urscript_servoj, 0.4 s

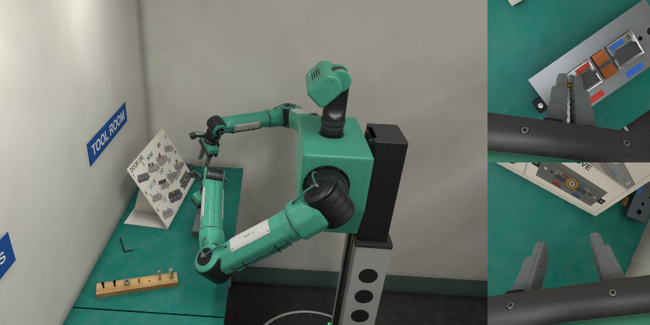R joints 36 74 -41 113 -122 81 0, 549 -485 153, 33 -16 -93, 50 -80 32, 48. L joints 52 3 -72 99 -142 90 38, 503 -159 98, 28 -26 -92, -68 -73 0, 5. Torso joints 673. Base. Camera 247 1253 1071, 6 -88 -46, -100 -8 3
servoj([0.6294, 1.2915, -0.7104, 1.9676, -2.1300, 1.4082, 0.0004]) # right
rq_move(143) # right
servoj([0.9010, 0.0469, -1.2569, 1.7257, -2.4792, 1.5762, 0.6699]) # left
rq_move(244) # left
set_torso([0.673])
set_base([0.000, 0.000, 0.0000])

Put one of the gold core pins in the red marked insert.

servoj([0.8803, 0.0421, -1.2841, 1.6973, -2.5014, 1.5247, 0.6508]) # left
rq_move(255) # left
set_base([0.000, 0.000, -0.0004])
